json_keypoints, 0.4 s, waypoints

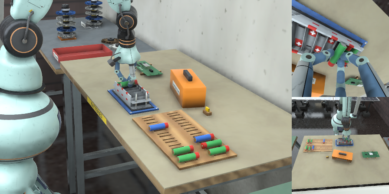R 359 43 69, 8 16 -98, 1 99 16, 10, tips 0 -24 147, 6 5 146, -6 5 147. Base. Camera -205 -1324 629, 39 83 -39, 91 -42 2
{"arm": {"points": [348.8, 23.4, 187.1, 358.8, 27.8, 66.7, 359.1, 57.5, 71.6], "thumb": [0.0, -24.2, 146.5], "index": [5.7, 4.7, 146.2], "middle": [-5.8, 4.8, 146.8]}, "base": [0.0, 0.0, 0.000]}

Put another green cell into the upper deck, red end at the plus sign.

{"arm": {"points": [361.1, 23.7, 181.8, 360.6, 32.9, 61.7, 360.9, 52.6, 64.9], "thumb": [0.0, -23.3, 146.0], "index": [4.9, 4.2, 145.3], "middle": [-4.7, 4.3, 145.8]}}
